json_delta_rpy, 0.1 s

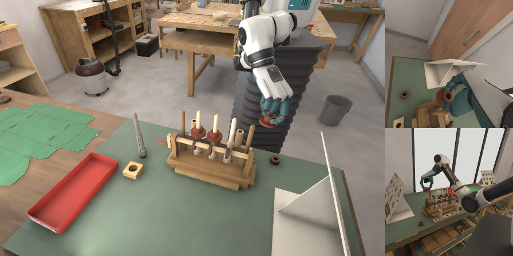R 574 -214 267, 0 0 -100, 87 49 0, 21, tips 15 29 125, 24 64 125, 6 65 125, -10 42 59, -22 41 53. Base. Camera 1037 -431 607, -76 0 -65, -1 100 1

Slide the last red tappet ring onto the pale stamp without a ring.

{"arm": {"position": {"x": -3.8, "y": -22.2, "z": 5.2}, "rotation": {"roll": 0.0, "pitch": 0.2, "yaw": -3.9}, "grip": 0.07, "thumb": {"thumb_x": -0.5, "thumb_y": -1.1, "thumb_z": 0.0}, "ring": {"ring_x": 0.0, "ring_y": 0.0, "ring_z": 1.2}}}
